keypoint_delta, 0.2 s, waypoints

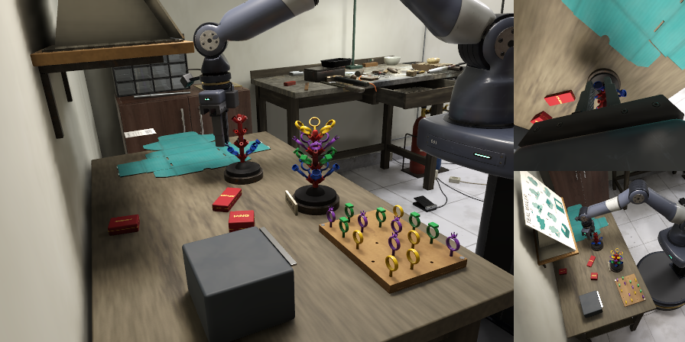R -96 259 879, 1 100 0, 25 0 97, 21. Base. Camera 1151, -2 36 93, 100 6 0

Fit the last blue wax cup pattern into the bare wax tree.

R502503498501500505499500496
